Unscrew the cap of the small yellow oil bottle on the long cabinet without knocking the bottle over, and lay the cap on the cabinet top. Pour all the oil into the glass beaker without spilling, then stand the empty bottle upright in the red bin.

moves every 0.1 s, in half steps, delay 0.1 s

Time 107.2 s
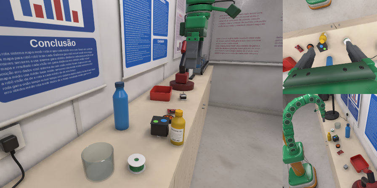C518 R542517370499600499454499411094e606439353

hold
R499516509500504500500
R497540524500512500500
R495564539500520500500
R490580550502526501500
R492590556503528499500
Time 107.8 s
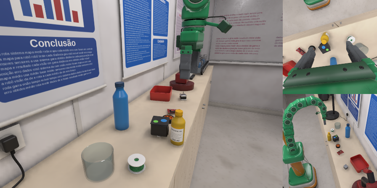C518 R541530378500600499442499418094e602443358

R491592558500528500500
R491578549500526500500
R494558536502520501500
R496536521502510501500
R498514511502504501500
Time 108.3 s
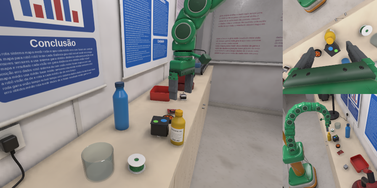C518 R539549389501600500427500432094e594452365

hold
hold
R499502497500500500490
R499520497
R500538500499498502488
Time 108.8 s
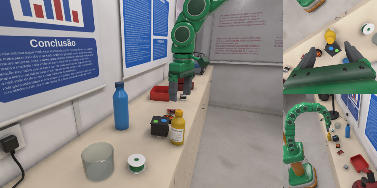C518 R539551389500600500427500432084e593453365

R500546500
R498546499502500501491
R500544500500500500500
R503540499500500500493
R500534500
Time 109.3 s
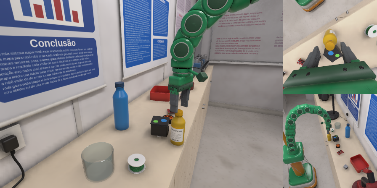C518 R539563389500600500427500431056e589458366

R500528500
R500516500
hold
R500500500500500500460
R500500500500500500460
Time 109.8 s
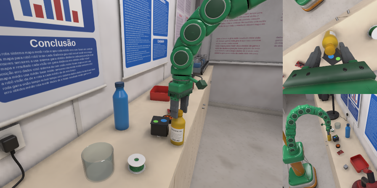C518 R539567389500600500427500431042e588460367

R500500500500500500460
R500498500500500500471
R500496500
R500480500
R500464500
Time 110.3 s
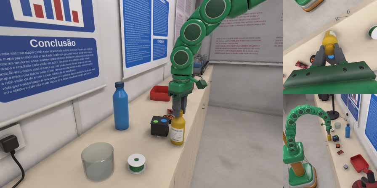C518 R539566389500600500427500431028e589459367

R500458500
R500462500
R500478500
hold
hold
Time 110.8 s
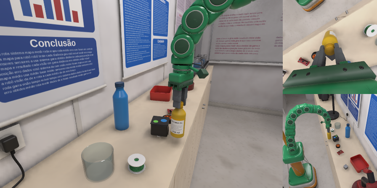C518 R539558389500600500427500431028e591456366

hold
R490498475503500507500
R472498450506500513500
R447500442511498521500
R421504445512498526500
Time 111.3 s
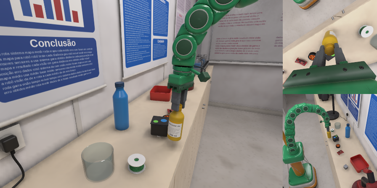C518 R533559380491599505428497431028e591456356

R401506467513500529500
R391508487511500528500
R388508499512500526500
R386508505512498526500
R388512506512498526500
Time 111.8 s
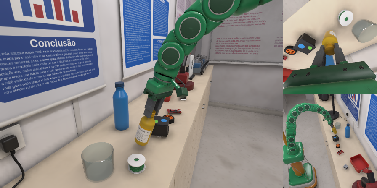C518 R504561377469594516429489430028e579463347

R388510506511500528500
R386508505512500526500
R386508505512498526500
R389510505512498526500
R389510505512498526500
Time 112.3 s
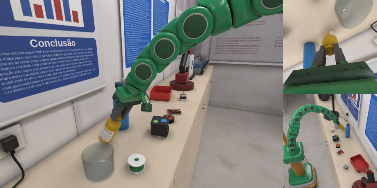C518 R473564378450582526433481429028e563477343

R395510506510500525500
R408512509510500522500
R428518507506498518500
R453522508503498511500
R468520511
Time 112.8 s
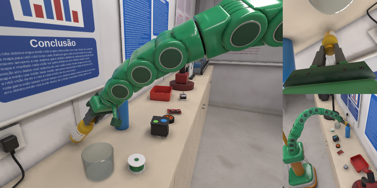C518 R451568381438572531436476427028e552492344

R475522510
R486516508
hold
hold
hold
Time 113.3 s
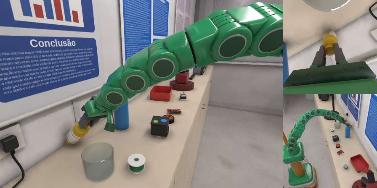C518 R448572382437571531436476427028e549496346

hold
R499502502
R495506504
R492508505
R491510504
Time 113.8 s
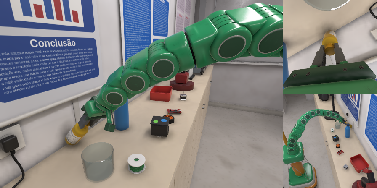C518 R447572382437571531436476427028e549496346

R490512505
hold
R489514507
hold
hold
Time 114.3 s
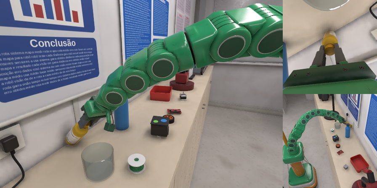C518 R447572382437571531436476427028e549496347

hold
hold
hold
R489516507
R486518508502498501500
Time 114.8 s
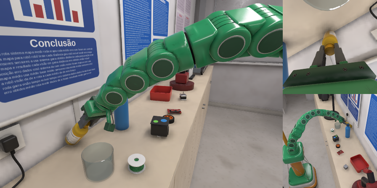C518 R447572382437571531436476427028e549496347

R486518508508492498500
R486518508516482493500
R488518509522476490500
R489520510526472488500
R489520510530468486500
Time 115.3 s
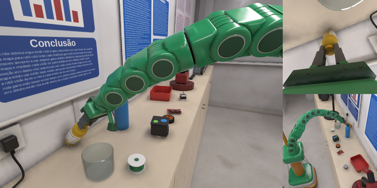C518 R447572382436571531449491415029e548496347

R491520511534466483500
R491520511535462481500
R491520511535460481500
R491520511538462481500
R489520510538462481500
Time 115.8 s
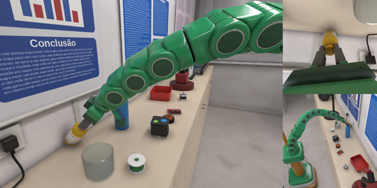C518 R447572382436571530483525405029e548494347

R491520511535464481500
R491520511530470486500
R491520511518482490500
hold
R489520510504500498500
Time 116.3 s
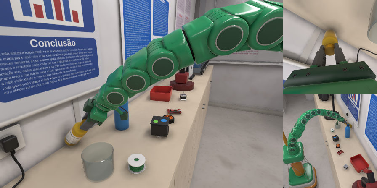C518 R447572382436571530507544410028e548493348

hold
R492516509
R508498502501502498500
R524480496499506497500
R532468494489518498500
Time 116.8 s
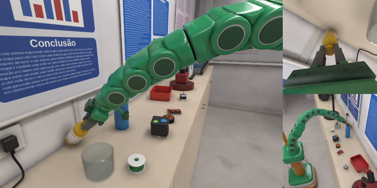C518 R450570382437571531506544411028e550491346

R531470496478532501500
R529480499468546502500
R526486504463554503500
R526490504460558501500
R527492505460558501500
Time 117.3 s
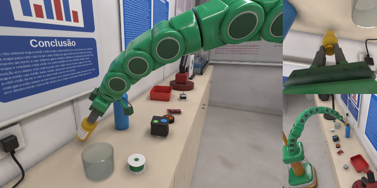C518 R458565382451581533465516408028e552486346

R524488503458558503500
R524488503458560503500
R524490503458558503500
R524488503458558503500
R524488503461560502500
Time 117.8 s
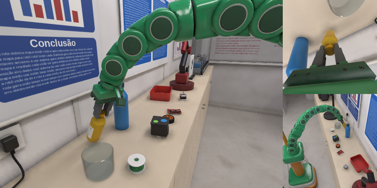C518 R464562383464591522422484440028e551482354

R527492502463562499500
R528494503469566497500
R530496504474566496500
R527498505478566494500
R529502506480568490500
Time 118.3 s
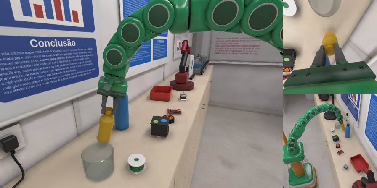C518 R472561384478597514403478502028e551480361

R530502504483570490500
R530504504483568490500
R528504503480568490500
R525502501482566491500
R525502501485558491500
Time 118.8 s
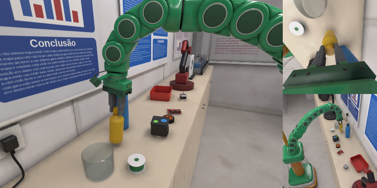C518 R480562385494600506423492563028e548481367

R520502503488546493500
R515510502491534495500
R510518499493522496500
R504524500497510498500
R502526501
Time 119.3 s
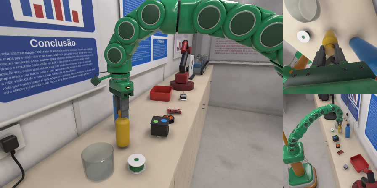C518 R483566385499600499443501582028e547483371

R501516498500500500500
hold
hold
hold
R500510500
